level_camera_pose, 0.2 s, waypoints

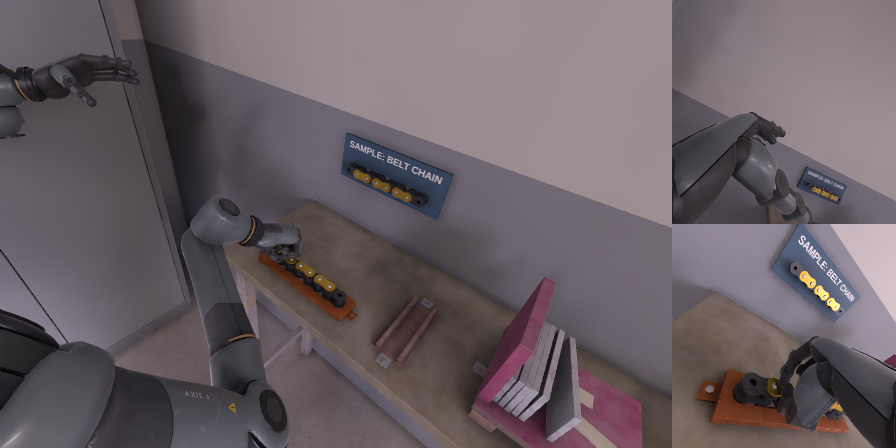R -62 526 558, 21 97 12, 85 -24 46, 0, tips 16 41 105, 24 50 107, 6 45 64, -14 43 57. L -458 203 698, 96 19 -22, -28 39 -88, 96, tips 17 13 122, 29 -106 123, 6 -107 125, -18 -107 121. Base. Camera 568, 6 60 80, 99 -10 0
R484632389521597512585476546000t500500500i500500500m500500500r500500500 L385551425596519478472539412096t500500500i500500500m500500500r500500500 B500500500

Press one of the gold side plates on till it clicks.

R488629387522597511585476547001t503508497i499491494m500499500 L386551425596519478472539412096
